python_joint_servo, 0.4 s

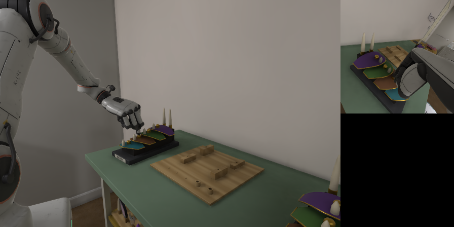R joints -67 31 90 -79 97 111, 464 450 105, 31 -2 -95, 61 -76 21, 0, tips 30 63 114, 25 68 177, 9 62 106, -15 57 94, -31 55 85. Torso joints 451. Camera 227 -386 379, 42 88 -22, 90 -44 -1
arm.servo_j([-1.171, 0.550, 1.571, -1.374, 1.689, 1.930])
arm.gripper.move(0.000)
arm.move_thumb(0.030, 0.063, 0.114)
arm.move_index(0.025, 0.068, 0.177)
arm.move_middle(0.009, 0.062, 0.106)
arm.move_ring(-0.015, 0.057, 0.094)
arm.move_little(-0.031, 0.055, 0.085)
torso.move(0.451)

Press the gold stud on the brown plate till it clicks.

arm.servo_j([-1.169, 0.576, 1.581, -1.355, 1.661, 1.956])
arm.move_index(0.024, 0.070, 0.178)
arm.move_middle(0.009, 0.061, 0.106)
arm.move_little(-0.031, 0.055, 0.084)
torso.move(0.449)
